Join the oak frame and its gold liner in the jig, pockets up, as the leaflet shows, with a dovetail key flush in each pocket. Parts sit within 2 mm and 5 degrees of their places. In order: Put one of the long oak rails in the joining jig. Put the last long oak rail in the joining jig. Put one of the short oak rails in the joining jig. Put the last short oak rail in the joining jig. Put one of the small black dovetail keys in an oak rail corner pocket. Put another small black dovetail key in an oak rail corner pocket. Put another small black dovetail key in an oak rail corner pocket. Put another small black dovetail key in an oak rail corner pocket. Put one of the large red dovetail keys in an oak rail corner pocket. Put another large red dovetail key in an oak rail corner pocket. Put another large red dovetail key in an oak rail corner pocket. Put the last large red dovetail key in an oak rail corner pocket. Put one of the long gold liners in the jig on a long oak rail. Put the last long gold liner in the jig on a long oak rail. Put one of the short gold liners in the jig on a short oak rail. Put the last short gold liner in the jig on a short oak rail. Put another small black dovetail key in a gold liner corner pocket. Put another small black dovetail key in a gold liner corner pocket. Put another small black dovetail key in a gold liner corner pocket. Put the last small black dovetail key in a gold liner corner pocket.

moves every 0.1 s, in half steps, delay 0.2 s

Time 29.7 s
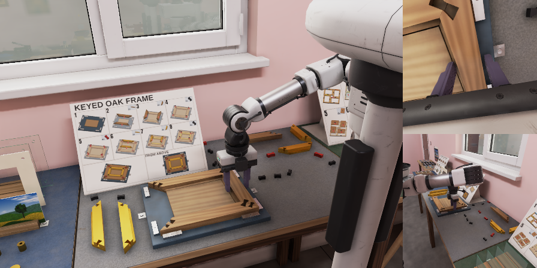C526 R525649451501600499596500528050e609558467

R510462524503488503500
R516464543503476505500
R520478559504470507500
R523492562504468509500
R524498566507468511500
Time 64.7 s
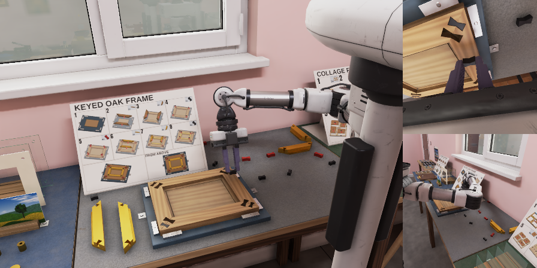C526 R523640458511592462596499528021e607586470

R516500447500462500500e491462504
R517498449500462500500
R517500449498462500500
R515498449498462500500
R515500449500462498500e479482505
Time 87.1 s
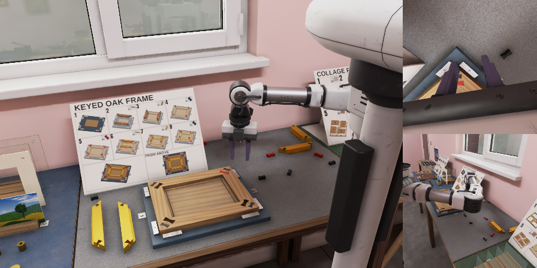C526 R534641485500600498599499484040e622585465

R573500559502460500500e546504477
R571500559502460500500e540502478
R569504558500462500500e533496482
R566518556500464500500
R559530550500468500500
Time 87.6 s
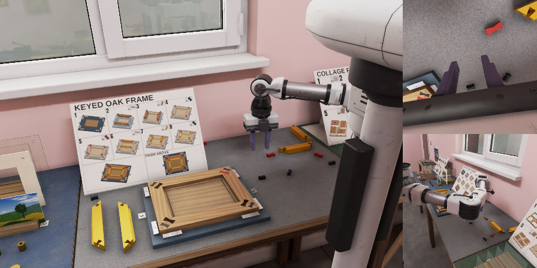C526 R553641501500600499598500520040e634585459

R539536534502480500500
R518534514502490500500
R505522503
hold
hold
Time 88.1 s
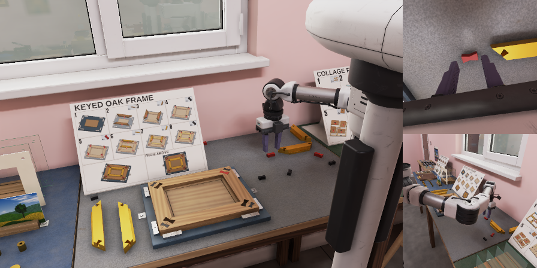C526 R562649508500600499593500536040e637587457

R500500500
hold
R500508502
R498516500
R498520500
R500518500
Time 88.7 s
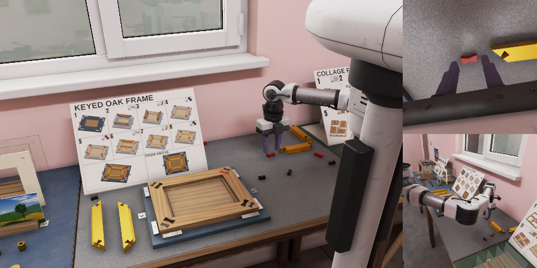C526 R562651509500600499593500536040e636588457

R500512500
hold
hold
R500500500500500500460
hold
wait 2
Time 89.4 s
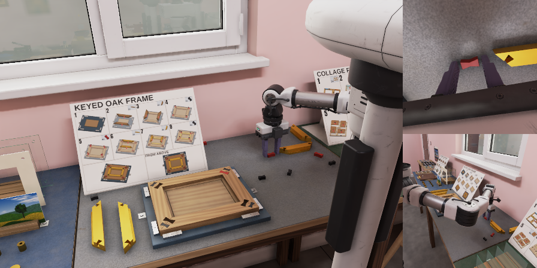C526 R562654509500600499593500536040e636589457

hold
hold
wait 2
R500484500
R500466498
R494446485500496500500
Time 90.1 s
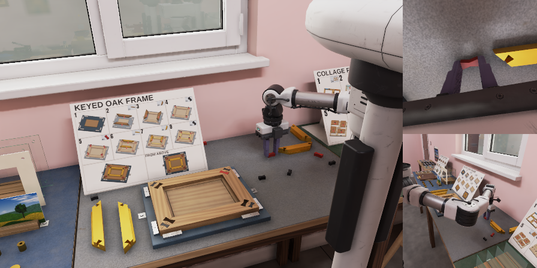C526 R562654509500600499593500536029e636589457

R486438466500492500500
R474454440500484500500
R465478420500480500500
R460492409498476500500
R459498405498474500500e498508500
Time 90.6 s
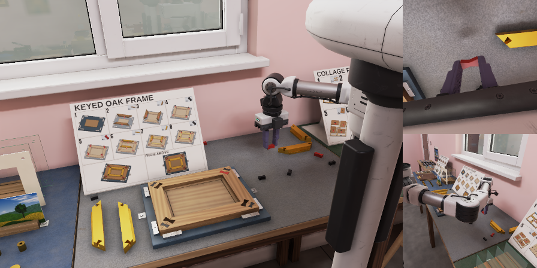C526 R558641499500600500590500543029e638583456

R458500401498474500500e493510504
R458500399498474500500e487506507
R456502399498474500500e478504513
R456502399500474500500e471506517
R458500399500474500500
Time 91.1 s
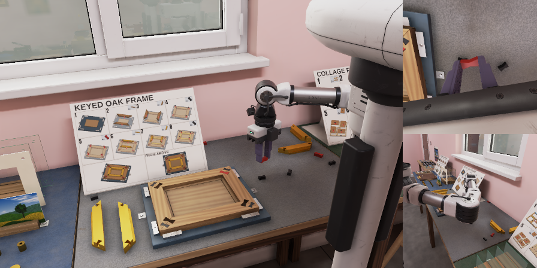C526 R547640473500600500577500563029e636584458

R458498401498474500500
R459502403498476499500
R460502407500476498500
R461502413500478500500
R465502420499480502500
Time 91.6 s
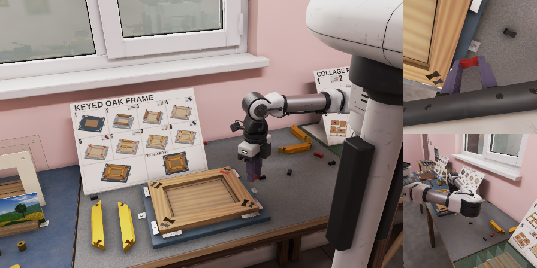C526 R535640446501600500560500580029e623584464

R474506440498484500500
R483510463500490500500
R492506481
R499502494498498500500
hold
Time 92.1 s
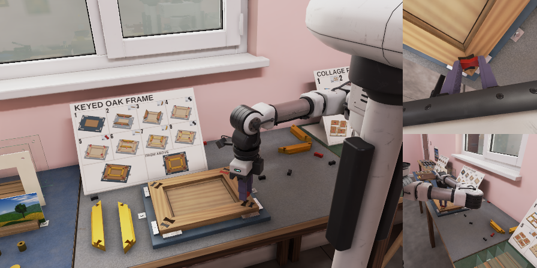C526 R528642430500600500548500588029e611585469

hold
R500508500
R500516500
R498516500500502502500
R498512500
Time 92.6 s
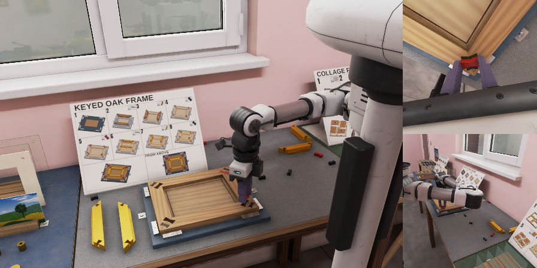C526 R528643430500600499548501588029e611586468

R500510500
R502508500
R500506500
hold
hold
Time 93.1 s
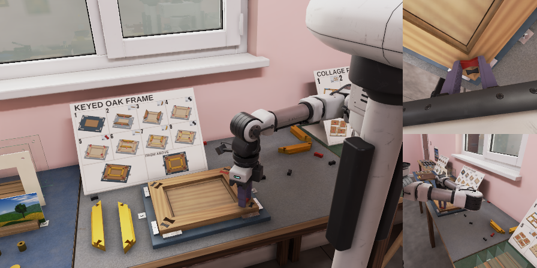C526 R528646430500600499548501588029e612588468

hold
R500500500502500500510
R500500500500500500506
hold
R500500500500500500500
R500496500
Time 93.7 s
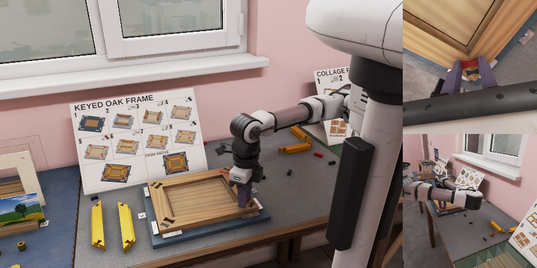C526 R528646430500600499548501588038e611588468

R500488500e498502500
R500488500
R500494500
hold
R500500500500500500483
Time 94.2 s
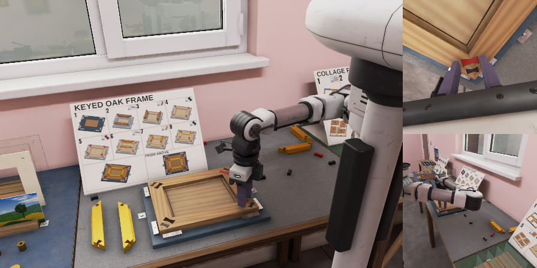C526 R528644430500600500548501588035e611588468

hold
hold
hold
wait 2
R500502500
R500506500
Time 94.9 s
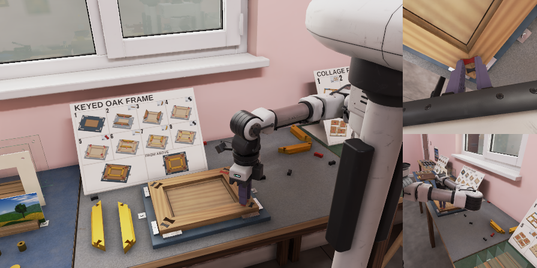C526 R528644430500600500548500588018e611588468

R500512500
R500512500
R500510500
hold
hold
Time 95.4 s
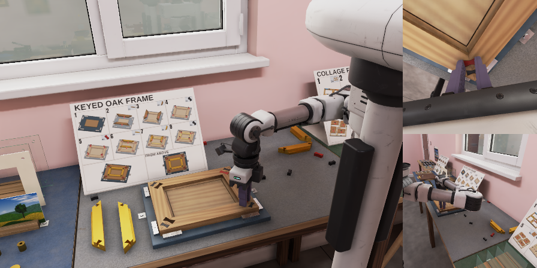C526 R528646430500600500548501588018e611589468

hold
R503494505500498500500
R511480512500494500522
R532472530500486500500
R550476546500476500500
R561484560500470500500
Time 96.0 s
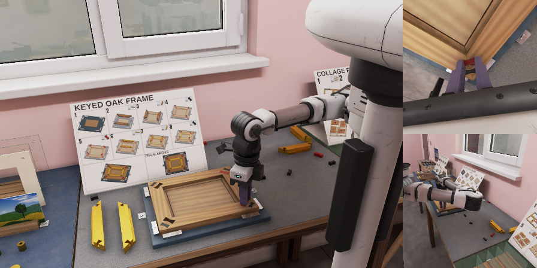C526 R530643432500600500545501589018e616586467

R566492565500468500500
R571498568500468498500
R574500571500466498500e584498446
R574502573500464500500
R574502573500464500500
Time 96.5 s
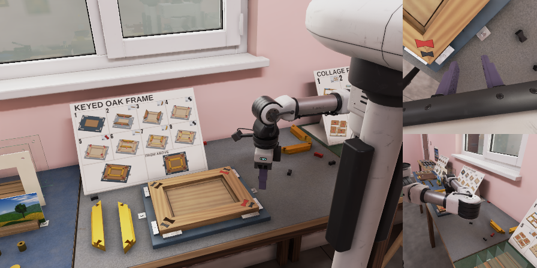C526 R547641448500600499519501598040e641583454

R576500573502464500500
R574498573502464500500
R574500573500464498500
R574500573500464498500e533498464
R574500573502464500500
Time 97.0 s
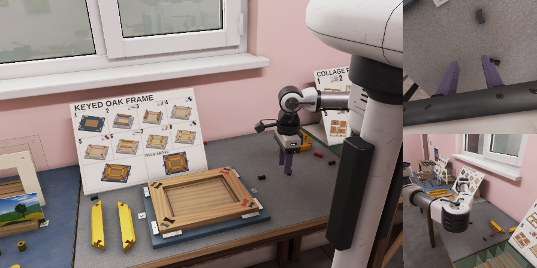C526 R567641468499600499485501599040e656580440

R574500573502464500500
R574498573500464500500
R574500573500464500500
R572502572502464500500
R569506568502466500500
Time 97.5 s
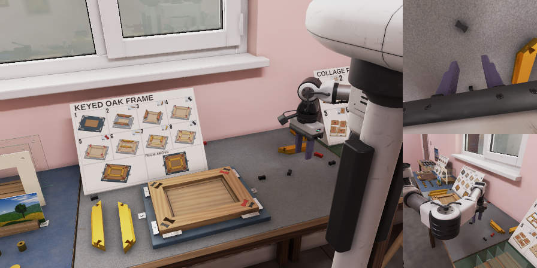C526 R588641488499600499454501589040e661580433

R564520563500470500500
R553532553500474498500
R534536533501484498500
R514532515502492500500
R503520503
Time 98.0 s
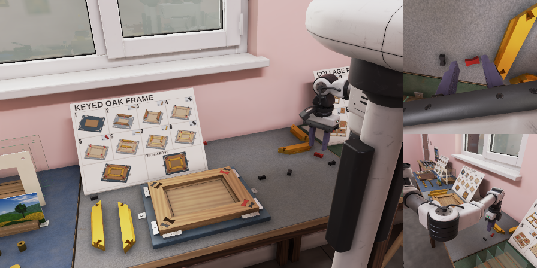C526 R604646504500600499431501573040e661581434

R500506500
hold
hold
hold
R500508500500502500500
R500516500
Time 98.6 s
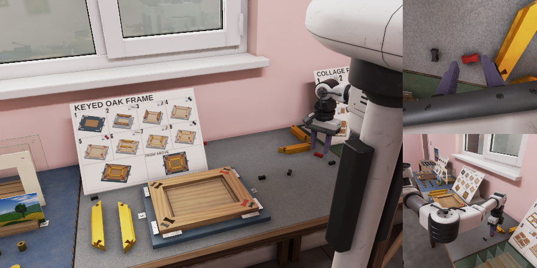C526 R605649505500600499430500571040e661583433

R498520500
R498518500e498516500
R500512500
hold
hold
